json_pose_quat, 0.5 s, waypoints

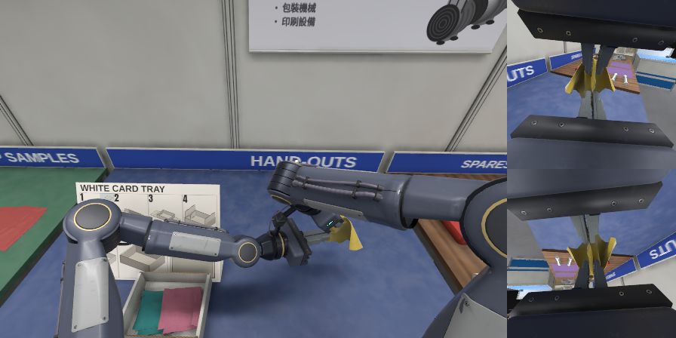R 460 -211 1043, 21 -64 -74, 95 30 0, 8. L 452 -186 992, 30 -94 -14, -95 -30 0, 2. Base. Camera 60 0 1512, 80 0 -61, 0 -100 0
{"right": {"position": [0.460, -0.211, 1.043], "rotation": [0.292, 0.550, 0.753, -0.212], "gripper": 0.008}, "left": {"position": [0.452, -0.186, 0.992], "rotation": [0.386, 0.611, -0.446, 0.528], "gripper": 0.002}, "base": [0.000, 0.000, 0.000]}

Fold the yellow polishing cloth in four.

{"right": {"position": [0.459, -0.212, 1.046], "rotation": [0.353, 0.516, 0.742, -0.243], "gripper": 0.005}, "left": {"position": [0.451, -0.194, 0.991], "rotation": [0.404, 0.580, -0.401, 0.583], "gripper": 0.000}}
